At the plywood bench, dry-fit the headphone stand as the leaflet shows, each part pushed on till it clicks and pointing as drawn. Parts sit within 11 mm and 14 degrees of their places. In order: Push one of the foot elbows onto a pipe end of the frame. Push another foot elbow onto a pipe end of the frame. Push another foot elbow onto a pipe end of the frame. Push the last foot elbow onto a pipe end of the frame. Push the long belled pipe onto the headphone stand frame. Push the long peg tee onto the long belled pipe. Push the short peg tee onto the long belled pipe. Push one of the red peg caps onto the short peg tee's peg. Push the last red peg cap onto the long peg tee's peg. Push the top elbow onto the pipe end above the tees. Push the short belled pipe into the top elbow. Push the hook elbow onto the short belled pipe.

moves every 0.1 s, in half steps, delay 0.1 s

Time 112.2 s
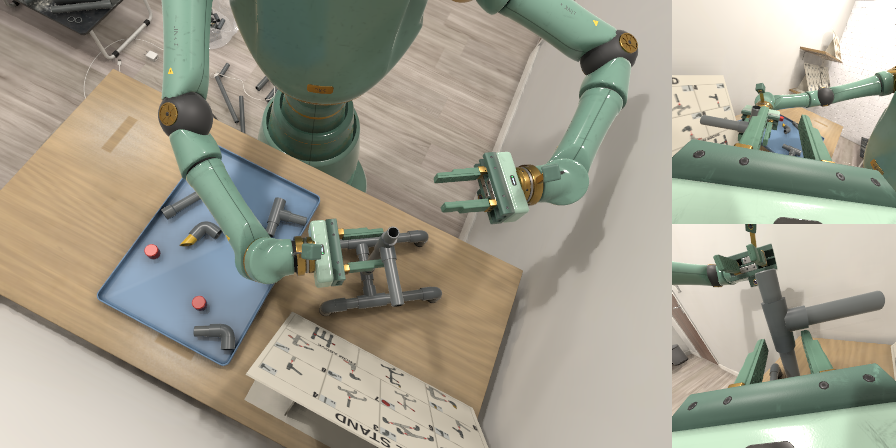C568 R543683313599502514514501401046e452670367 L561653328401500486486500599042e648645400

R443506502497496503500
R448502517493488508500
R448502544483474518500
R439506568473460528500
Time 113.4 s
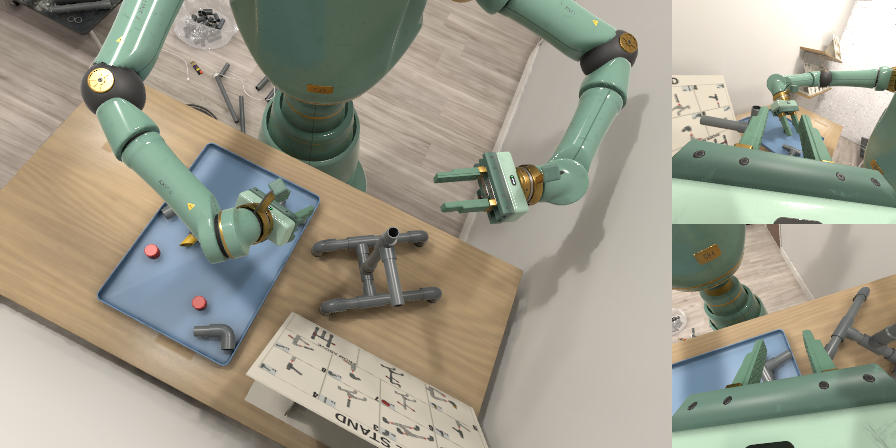C568 R505700341548566557582488444050e431651363 L561653328401500486486500599042e648645400

R458576521472456533500
R470560513478468523500
R485534505488482513500
hold
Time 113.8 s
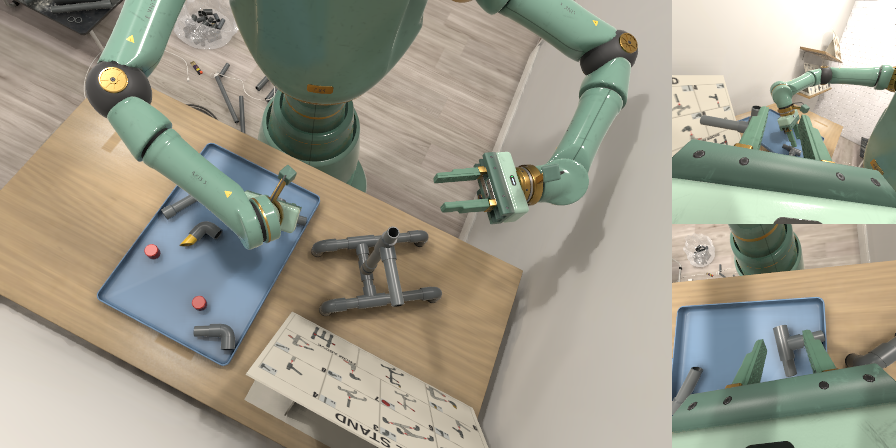C568 R495717346511585551597502476050e435648361 L561653328401500486486500599042e648645400

hold
R500498502
R500500502
R501506506
R503516514
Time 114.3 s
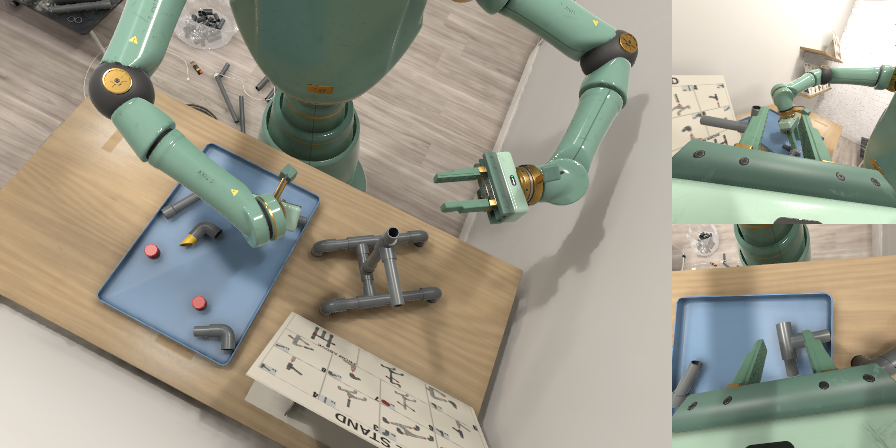C568 R495717346509586551597503477050e435648361 L561653328401500486486500599042e648645400

R503532522
R504546530498502502500
R504546528
R503536524500500500500
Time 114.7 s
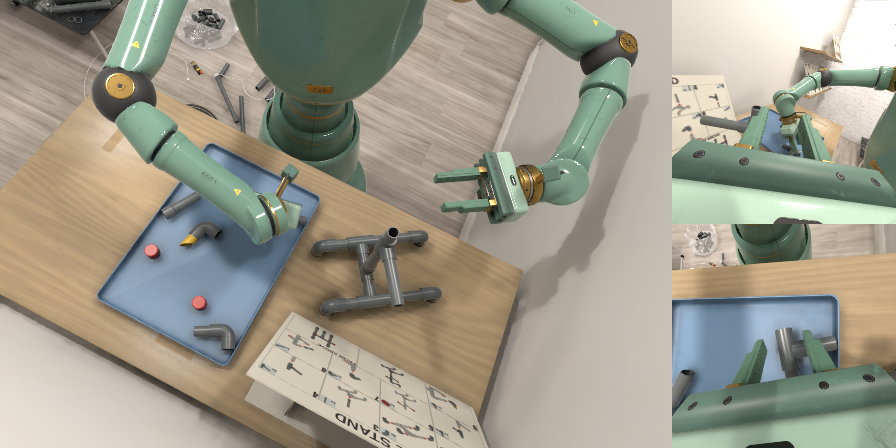C568 R496725351509586550597504476050e435653362 L561653328401500486486500599042e648645400

R501522516
R502512508
hold
R500502502
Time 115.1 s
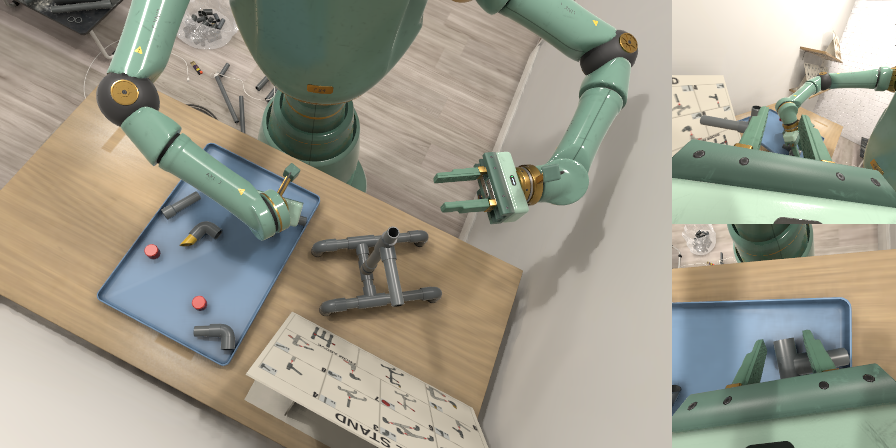C568 R496730354509586551597504477050e435655363 L561653328401500486486500599042e648645400

R500500502500500500460
R498500502500500500460
R500498500500500500460
R500498500500500500474
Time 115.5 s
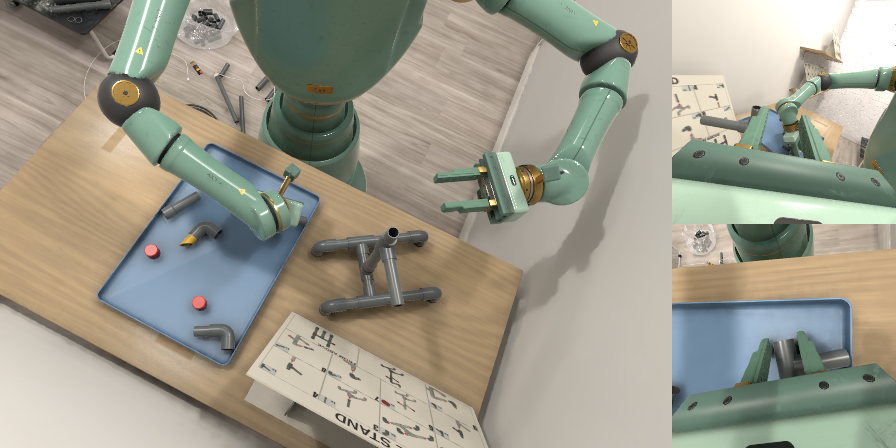C568 R496730354509586551597504477026e435655363 L561653328401500486486500599042e648645400

hold
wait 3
R500488500
R500472500
R498448502
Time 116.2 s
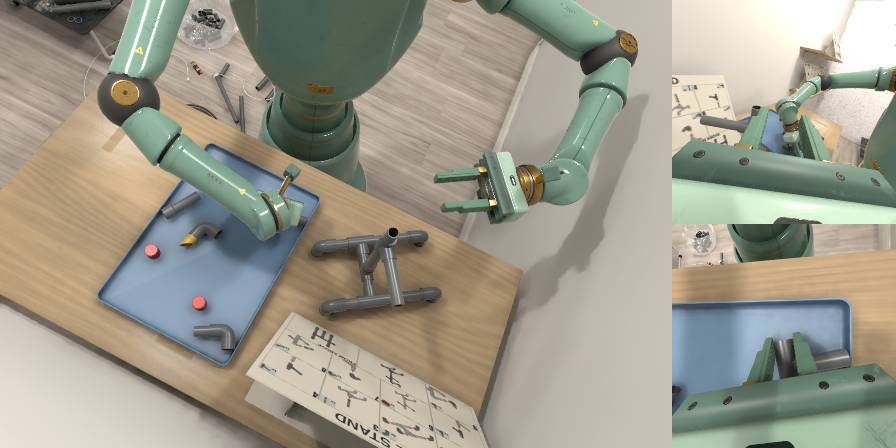C568 R496728354509586551597504477025e435654362 L561653328401500486486500599042e648645400

R500430502
R509422504506508507500
R518422506515516513500
R531420510525528523500
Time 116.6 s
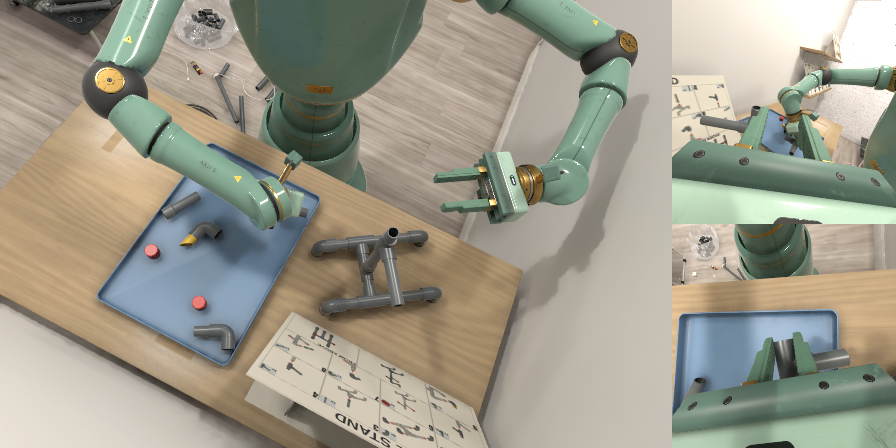C568 R497716354508586551596506474025e433647361 L561653328401500486486500599042e648645400

R543412511536540533500
R552408511541544538500
R553408509541546540500
R550414506541548540500
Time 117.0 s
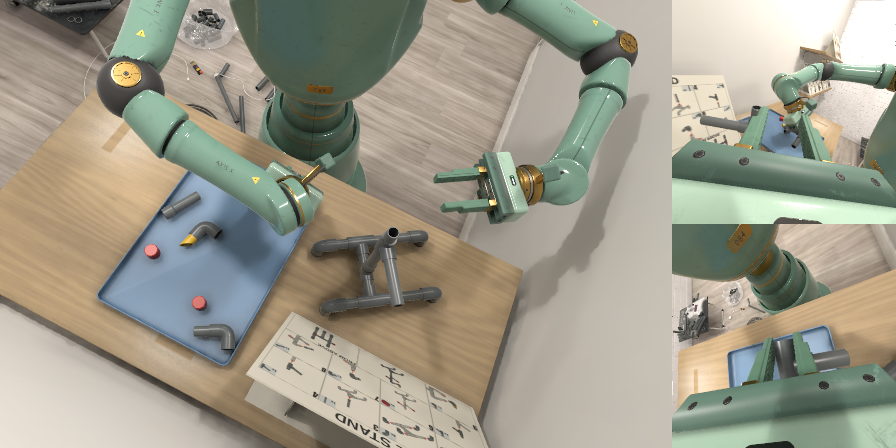C568 R505697356507573568582534455025e443641358 L561653328401500486486500599042e648645400

R548416504541548540500
R547420500541550540500
R548424496541550540500
R547430492543548538500
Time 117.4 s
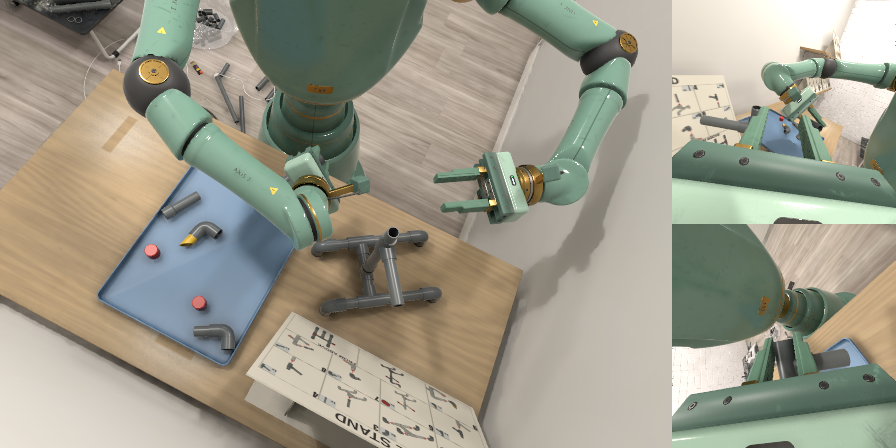C568 R516680356515553583549569447025e452638356 L561653328401500486486500599042e648645400

R545434488543548538500
R542440485541548540500
R541442481541550540500
R540446477541550540500
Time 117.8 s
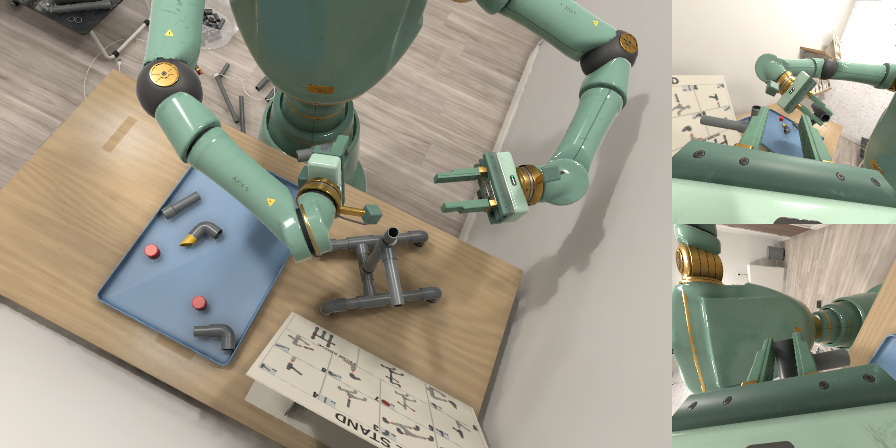C568 R527664353536532588503594465025e455640356 L561653328401500486486500599042e648645400

R537452474543550540500
R534458470541550538500
R534462466541550540500
R531468463541550540500
